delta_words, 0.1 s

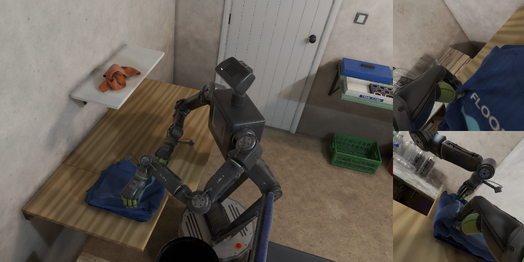R -88 1243 1123, -21 84 -51, -32 -55 -78, 0, tips 14 37 125, 22 51 126, 5 52 126, -13 48 122, -28 49 109. L -222 1237 912, -6 99 -11, 56 12 82, 0, tips 16 -38 125, 21 -54 127, 4 -51 127, -13 -47 122, -28 -49 109. Base. Camera 1327, 5 65 76, 100 -7 0

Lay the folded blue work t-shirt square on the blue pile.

R right 3 near 1 tipaway 0t508548471i496473485m501484491r500499500l500500500 L right 3 near 1t506452470i498528486m501517490r500501500l500500500 B500500500
